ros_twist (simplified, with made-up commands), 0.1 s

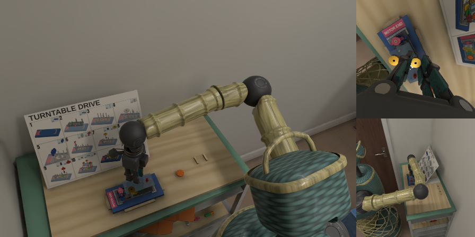R 529 206 110, 0 0 -100, 76 -65 0, 22. Camera -80 359 1059, 63 -32 -71, -37 -92 8

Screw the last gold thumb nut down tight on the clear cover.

twist: {linear: {x: -0.004, y: -0.001, z: -0.001}, angular: {x: 0.00, y: -0.02, z: -1.98}}
gripper: {position: 0.014}
